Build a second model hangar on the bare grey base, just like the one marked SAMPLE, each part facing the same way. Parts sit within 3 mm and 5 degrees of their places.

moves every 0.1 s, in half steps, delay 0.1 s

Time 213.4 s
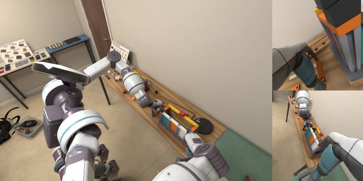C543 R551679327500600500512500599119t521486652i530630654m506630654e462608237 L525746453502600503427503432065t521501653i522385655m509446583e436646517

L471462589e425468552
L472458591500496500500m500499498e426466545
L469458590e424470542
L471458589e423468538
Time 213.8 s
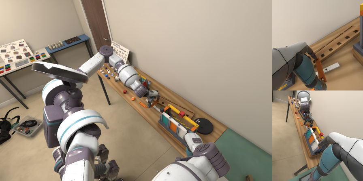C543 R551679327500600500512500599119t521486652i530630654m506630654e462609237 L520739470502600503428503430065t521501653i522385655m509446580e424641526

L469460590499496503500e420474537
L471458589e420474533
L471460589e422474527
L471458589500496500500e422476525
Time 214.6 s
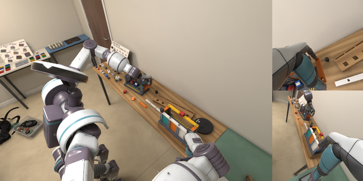C543 R551679327500600500512500599119t521486652i530630654m506630654e462608236 L507721509501600502432502427065t521501653i522385655m509445579e389630539

L473458588502496499500e430488511
L476480574e449496507
L483516547e470510506
L495518524e493512503
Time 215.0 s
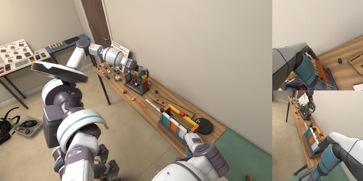C543 R551679327500600500512500599119t521486652i530630654m506630654e462609237 L500714526501600502433502426065t521501653i522385655m509445579e376629541

L499514507
L501502502
hold
hold
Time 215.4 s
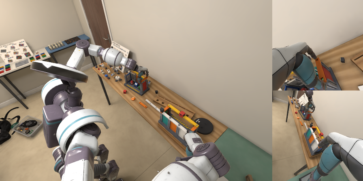C543 R551679327500600500512500599119t521486652i530630654m506630654e462608236 L500717530501600503433503426065t521501653i522385655m509445579e374631541

hold
L498502501
L496506502
L496508502
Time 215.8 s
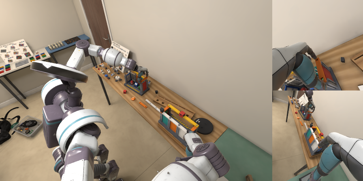C543 R551679327500600500512500599119t521486652i530630654m506630654e462608236 L500717530501600503433503426065t521501653i522385655m509445579e374631542

L498506501
L500508500
L500512500
hold
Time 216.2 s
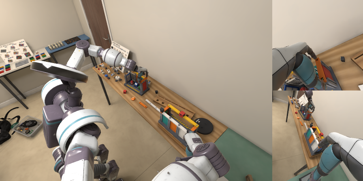C543 R551679327500600500512500599119t521486652i530630654m506630654e462608236 L499719530501600503433503426065t521501653i522385655m509445579e374632542

hold
hold
L500510500
L500520500
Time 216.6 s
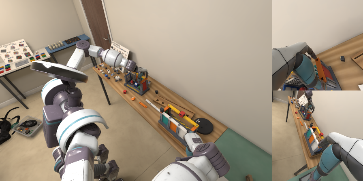C543 R551679327500600500512500599119t521486652i530630654m506630654e462608236 L499720530501600503433503426065t521501653i522385655m509445579e374633542

L500526500
L501522502e505506502
L500514500e507500497
hold
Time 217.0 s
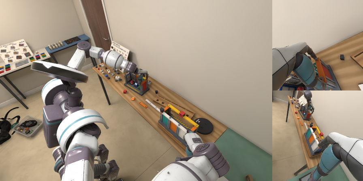C543 R551679327500600500512500599119t521486652i530630654m506630654e462608237 L499725530501600503433503426065t521501653i522385655m509445579e375634542

hold
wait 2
Lt501492501i500508501m500499500
Lt500497500i500503500m500499500
L500502500t500501500i500499500m500501500
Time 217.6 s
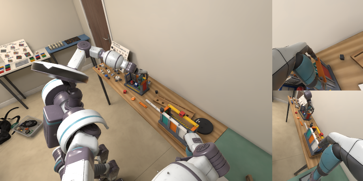C543 R551679327500600500512500599119t521486652i530630654m506630654e462608237 L499725530501600503433503426067t521501653i522385654m509444579e375634542

Lm500501500
Lt500501500i500499500
Lt500501500
Lt500503500i500497500
Lt500505500i500494500m500500504
Lt500503500i500495500m500500507
Li500498500m500502509
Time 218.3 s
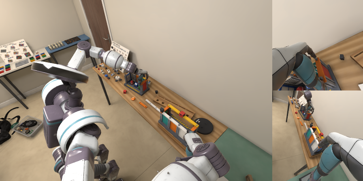C543 R551679327500600500512500599119t521486652i530630654m506630654e462608237 L499725530501600503433503426075t521507653i521377654m509445583e375634542

L500494500m500500508
L499470498m500500506
L499448494500504500500m500499504
L498450481500518500500
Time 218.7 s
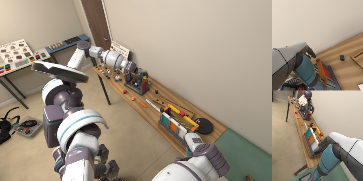C543 R551679328500600500512500599119t521486652i530630654m506630654e462608237 L499721530501600503433503426075t521507653i521377654m509446591e375633542

L495468469500530500500e471480499
L495492463500538500500
L496512460500538500500
L496524460498538501500
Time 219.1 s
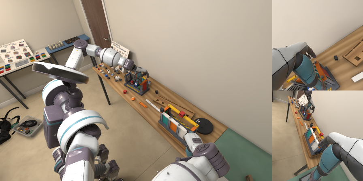C543 R551679327500600500512500599119t521486652i530630654m506630654e462609237 L498716522502600503416503446075t521507653i521377654m509446592e369631542

L496530460498538501500
L496530460497538499500e490508502
L496530460497538499500
L496530460500540500500
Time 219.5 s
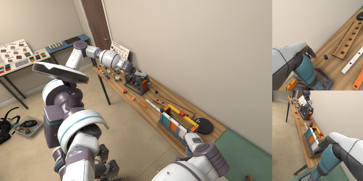C543 R551679327500600500512500599119t521486652i530630654m506630654e462609237 L497723513502600503404502472075t521507653i521377654m509446592e368633542

L496530460500540500500
L496530460497538499500e503502501
L496530460497538499500
L497530462498538501500
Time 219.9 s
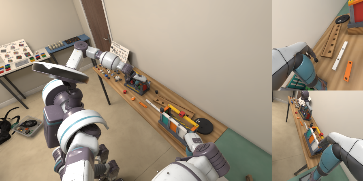C543 R551679327500600500512500599119t521486652i530630654m506630654e462609237 L497728506502600502400503497075t521507653i521377654m509446592e368634543

L496534460498538501500e514516503
L498528461500538500500e512528503
L494530461500538500500
L496528460498538501500
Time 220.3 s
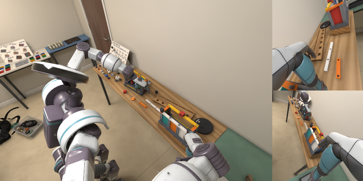C543 R551679327500600500512500599119t521486652i530630654m506630654e462608237 L496735497502600502403501526075t521507653i521377654m509446592e371636543

L497526462498538501500
L498530460498538501500
L497532462500538500500
L497534462500538500500e526538500
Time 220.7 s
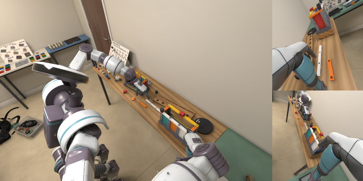C543 R551679327500600500512500599119t521486652i530630654m506630654e462609237 L495741489502600501414501552075t521507653i521377654m509446592e376640543

L497536464498536501500e528542499
L496542471498528501500e525540498
L496548482500518500500
L501530493
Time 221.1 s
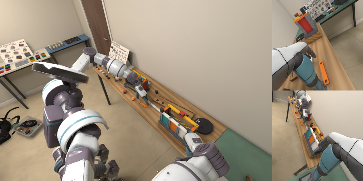C543 R551679327500600500512500599119t521486652i530630654m506630654e462609237 L494750482502600501429501570075t521507653i521377654m509446592e381649543

hold
hold
hold
hold
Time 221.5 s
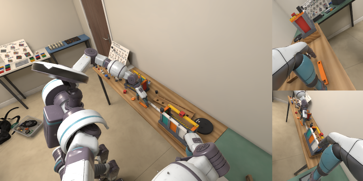C543 R551679327500600500512500599119t521486652i530630654m506630654e462608237 L494752481502600501430501572075t521507653i521377654m509446592e383651542

Lt500502500i500498500
hold
hold
L500502500
L500514500
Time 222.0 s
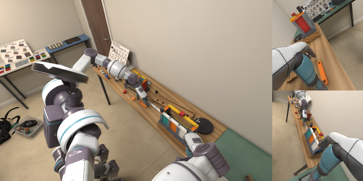C543 R551679327500600500512500599119t521486652i530630654m506630654e462608237 L495752481502600501430501572078t521509653i521375654m509446592e383652542

L500528500
L500534500497500499500
L501530502
L499520503
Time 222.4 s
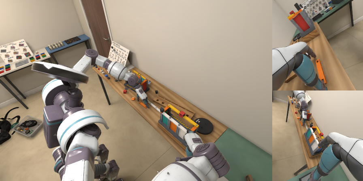C543 R551679327500600500512500599119t521486652i530630654m506630654e462608237 L495758481502600500430502572078t521509653i521375654m509446592e383656542

hold
hold
hold
Lt500497500i500503500
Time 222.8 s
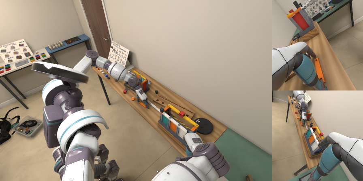C543 R551679327500600500512500599119t521486652i530630654m506630654e462608237 L495759482503600500430502572078t521509653i521375654m509446592e383657542

Lt500494500i500506500
Lt500494500i500506500
Lt500493500i500505500
Lt500493500i500506500
Lt500492500i500506500
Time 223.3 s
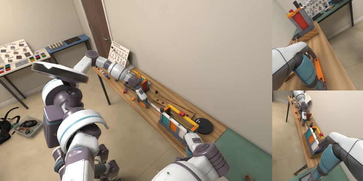C543 R551679327500600500512500599119t521486652i530630654m506630654e462608237 L494759482502600500430502572069t521504653i521383654m509446592e383657542

Lt500496501i500502501
Lt500493501i500505501m500500499
Lt500489501i500510501m500501496
Lt500488501i500511501
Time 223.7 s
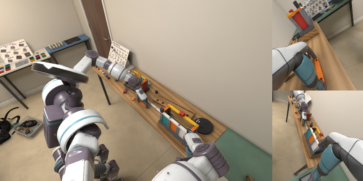C543 R551679327500600500512500599119t521486652i530630654m506630654e462608237 L494759482502600500430502572065t521501653i521385655m509446591e384656542

L500498500t500487501i501510501m500500496
L500476500m500500496e500480500
L500448500m500500496
L502428499m500500496
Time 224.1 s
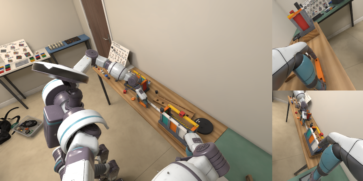C543 R551679328500600500512500599119t521486652i530630654m506630654e462609237 L495756482503600500430502572064t521500653i521385655m509446586e383655542

L499424498
L498422501m500500496e483462501
L499420503500498500500e480458500
L498420510500494500500e474456500
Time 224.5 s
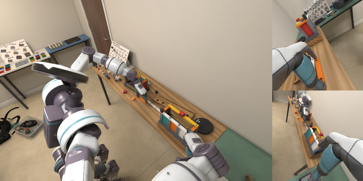C543 R551679327500600500512500599119t521486652i530630654m506630654e462608236 L494737482503600500430502571064t521500653i522385655m509446581e378645543

L493422518498490501500m500499498e470462500
L483426536499482503500e451464502
L477428553500474500500e437464501
L473448562500468500500e432468499
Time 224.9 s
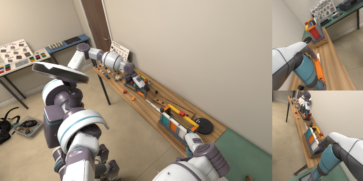C543 R551679327500600500512500599119t521486652i530630654m506630654e462608237 L491721489503600500421502561065t521500653i522385655m509445579e368636543

L469468568498462501500e431476497
L470480572500462500500e435480496
L470490572500462500500e435488496
L471492574500462500500e443492494
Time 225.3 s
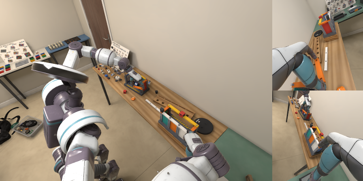C543 R551679327500600500512500599119t521486652i530630654m506630654e462609237 L485716504503600500407503537065t521500653i522385655m509445579e353633542

L469496575501462502500
L468494573503462501500
L470496572502462499500
L470496572502462499500e452524495
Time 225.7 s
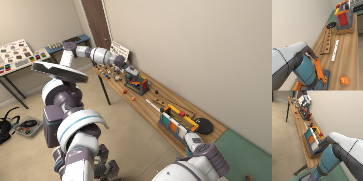C543 R551679327500600500512500599119t521486652i530630654m506630654e462608237 L478715520503600501400503509065t521500653i522385655m509445579e341633541

L468496573501462502500t501488501m500499499e450528496
L468496573501462502500e458520494
L471494574502462499500e462510493
L470496572503462501500e466504493
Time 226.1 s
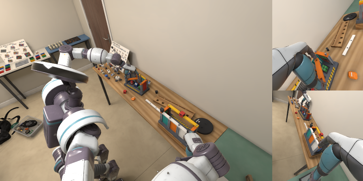C543 R551679327500600500512500599119t521486652i530630654m506630654e462608237 L472714534503600501401503484065t521500653i522385655m509444578e334637540

L471494574503462501500
L471494574503462501500
L471496574501462502500
L470496572501462502500
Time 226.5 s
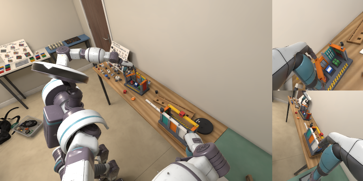C543 R551679327500600500512500599119t521486652i530630654m506630654e462609237 L466712550502600502410503457065t521500653i522385655m509444578e327639539

L470498572503462501500e488502497
L470498572503462501500e492496497
L473502568503464501500e497496499
L479520551501474502500
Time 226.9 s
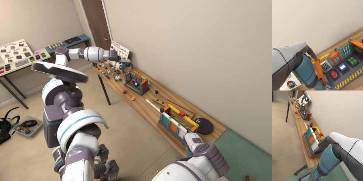C543 R551679327500600500512500599119t521486652i530630654m506630654e462608237 L459712565501600503426503433065t521500653i522385655m509444578e324640538

L489530531500484500500
L496528515
L500510504503498501500
hold
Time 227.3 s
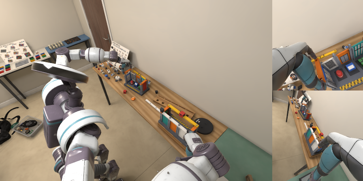C543 R551679328500600500512500599119t521486652i530630654m506630654e462608237 L456717572501600503433503425065t521500653i522385655m509444578e324641538

hold
hold
hold
L499504498503502501500
L498508496504502500500
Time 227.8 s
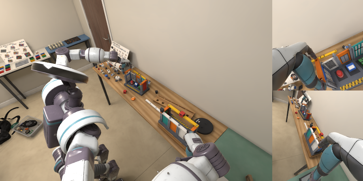C543 R551679327500600500512500599119t521486652i530630654m506630654e462608237 L457717572501600504433503426065t521500653i522385655m509444578e325641538

L498508496
L500508500
L500510500
L500512500
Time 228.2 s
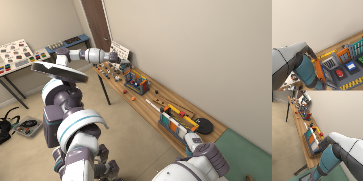C543 R551679327500600500512500599119t521486652i530630654m506630654e462608237 L456718571501600505433504426065t521500653i522385655m509444578e324642538

hold
hold
hold
hold
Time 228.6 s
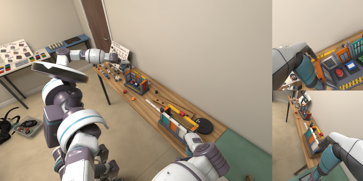C543 R551679327500600500512500599119t521486652i530630654m506630654e462608237 L456720571501600505433504426065t521500653i522385655m509444578e325642539

L500510500
L500520500
L500526500
L500524500
L498514501
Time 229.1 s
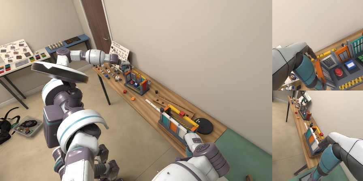C543 R551679327500600500512500599119t521486652i530630654m506630654e462608237 L456723571501600505433504426065t521500653i522385655m509444578e325643539

hold
L500502500
hold
Lt502491501i500508501
Lt501497500i500503500
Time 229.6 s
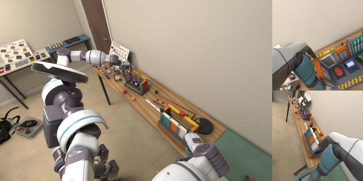C543 R551679327500600500512500599119t521486652i530630654m506630654e462608237 L456725571501600505433504426065t521500653i522385655m509444578e326644539

Lt500501500i500499500
hold
Lt499501500
Li500499500
Lt500503500i500497500
Lt500506500i500494500m500501504
Lt500504500i500496500m500502508
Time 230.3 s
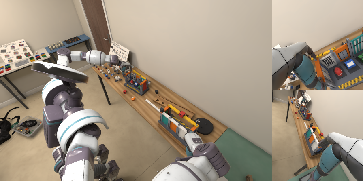C543 R551679327500600500512500599119t521486652i530630654m506630654e462608237 L456725571501600505433504426070t521503653i521382654m509444578e325644539

Lm500501510
L500496500m500501509
L500480500m500500506
L500460500m500500504e494486496
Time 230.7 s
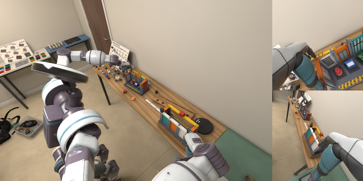C543 R551679327500600500512500599119t521486652i530630654m506630654e462608237 L456725571501600505433504426075t521507653i521378655m509446589e325644539

L500452500e494484496
L499456498e494484496
L497476499e495496498
L500490500
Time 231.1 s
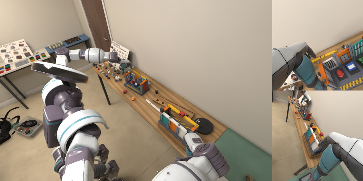C543 R551679327500600500512500599119t521486652i530630654m506630654e462608237 L456716571501600505433505426075t521507653i521378654m509446593e324641538

hold
hold
hold
L500498500i500499500
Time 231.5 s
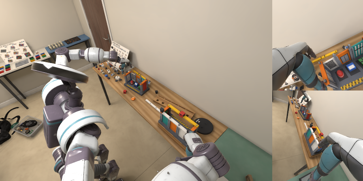C543 R551679327500600500512500599119t521486652i530630654m506630654e462608237 L456715571501600505433504426075t521507653i521378654m509446593e324641538

Lt500503500i500497499
Lt500505500i500495499
Lt500506499i500494498
hold
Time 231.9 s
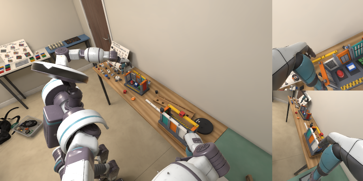C543 R551679327500600500512500599119t521486652i530630654m506630654e462608237 L456715571501600505433504426083t521512652i521372653m509446593e324641538

hold
hold
hold
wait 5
L507482491t500493501i500502500
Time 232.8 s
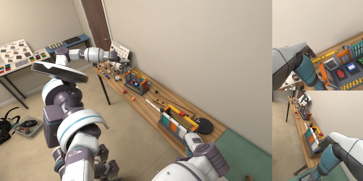C543 R551679327500600500512500599119t521486652i530630654m506630654e462608237 L456715571501600505433504426082t521513652i521376654m509446593e324641538

L517468475500502500500t500490501i500506500
L536480447t500488501i500507500
L548506425498504501500t500489500i500508499e550480511
L557518416t500490500i500508499
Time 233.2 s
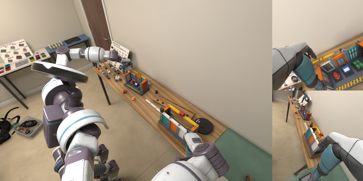C543 R551679327500600500512500599119t521486652i530630654m506630654e462608237 L463712561501600505431504427064t521500653i521385655m509446593e329638539

L559518415500504500500t500490500i500510500
L558518413500504500500t500491499i500510496e571488513
L556520414500504500500t501490493i501510490e575488511
L556518412499504498500t502488485i502509485e578488508
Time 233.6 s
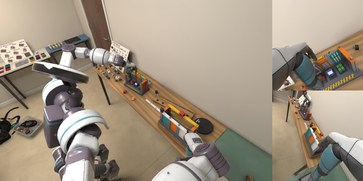C543 R551679327500600500512500599119t521486652i530630654m506630654e462609237 L474715545501600505430504429046t521489652i522398652m509446593e340636541

L557520412497504499500t503490483i503509485e581490506
L558518413500504500500t502494487i502509491e585492504
L559518415500504500500t501494494i502509496e590492500
L556522414500504500500t500492498i501506499e591494498
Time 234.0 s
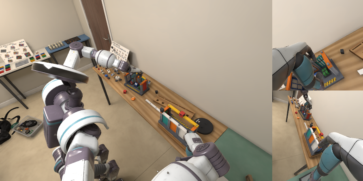C543 R551679327500600500512500599119t521486652i530630654m506630654e462609237 L488720524502600505428505431026t525475634i525412635m509446593e363633543

L556520414500504500500t500491500i501505500e593502494
L559514415499504498500t500502501i500501500e596500489
L556524412498504501500t500502500i500501500e597504486
L558518413499504498500t500499499i500501500e597502482
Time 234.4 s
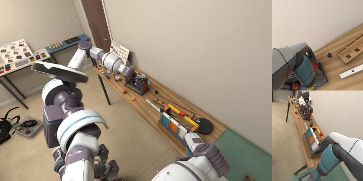C543 R551679327500600500512500599119t521486652i530630654m506630654e462608237 L500724505502600504426504433021t524472634i526416635m509446593e384634540

Re500504500 L557518416500504500500t500496499e595508478
L557518416500504500500e594514474
L557520416499504498500i500503499m500500499e595512467
L552532419499504498500i500501500m500499500e591520464
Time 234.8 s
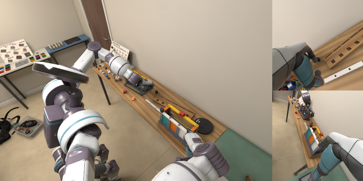C543 R551679327500600500512500599119t521486652i530630654m506630654e462609237 L511727489502600504424504435016t524468633i526417635m509446593e399635536

L550540426e585526465
L540562437500504500500t500499500m500500501e577544466
L535570450i500499500e560548474
L525576467e547550477
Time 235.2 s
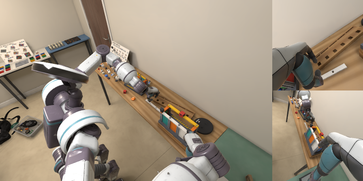C543 R551679327500600500512500599119t521486652i530630654m506630654e462609237 L521738474502600504423504437015t524467633i526418635m509446593e418641529

L513582479e534554483
L505576491e521548489
L501562497
L500536500
